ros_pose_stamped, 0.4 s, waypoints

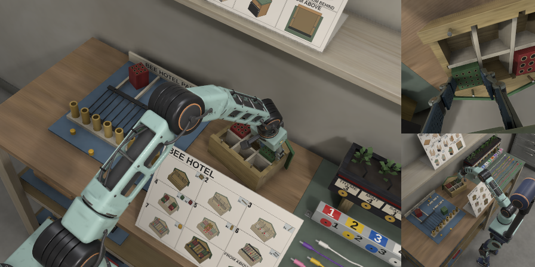R 720 -181 101, 38 -8 -92, 23 97 1, 55. Base. Camera -166 -344 1201, 57 27 -78, 53 -84 9
pose: {position: {x: 0.7204, y: -0.1809, z: 0.1006}, orientation: {x: 0.112, y: 0.973, z: -0.020, w: 0.199}}
gripper: {position: 0.0554}
base: {forward: 0.0000, left: 0.0000, turn_left: 0.000}

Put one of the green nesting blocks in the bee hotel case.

pose: {position: {x: 0.7202, y: -0.1809, z: 0.1008}, orientation: {x: 0.106, y: 0.975, z: -0.024, w: 0.196}}
gripper: {position: 0.0704}
base: {forward: -0.0006, left: -0.0001, turn_left: 0.000}
